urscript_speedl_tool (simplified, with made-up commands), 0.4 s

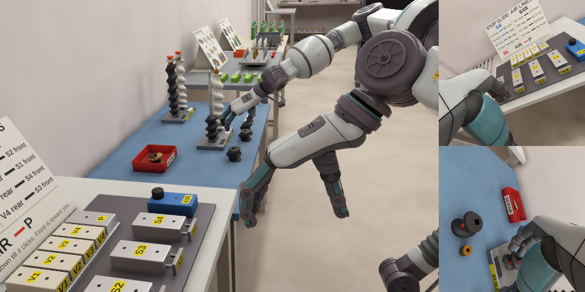R 54 548 1475, -19 85 48, -94 -1 -34, 70, tips 21 13 153, 34 103 154, 9 104 154. L 109 335 504, 0 100 0, 100 0 0, 119, tips 22 14 152, 30 -130 154, 6 -130 154. Base. Camera 664, -1 40 92, 100 4 0

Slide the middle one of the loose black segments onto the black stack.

right: speedl(in_tool([-0.024, -0.130, 0.100, 0.06, 0.04, 0.03]), a=5)
right: rq_move(104)
right: set_thumb([0.000, 0.000, 0.000])
right: set_index([0.000, 0.000, 0.000])
right: set_middle([0.000, 0.000, 0.000])
left: speedl(in_tool([0.000, 0.000, 0.000, 0.00, 0.00, 0.00]), a=5)
left: rq_move(0)
left: set_thumb([0.000, 0.000, 0.000])
left: set_index([0.000, 0.000, 0.000])
left: set_middle([0.000, 0.000, 0.000])
set_base([0.000, 0.000, 0.000])
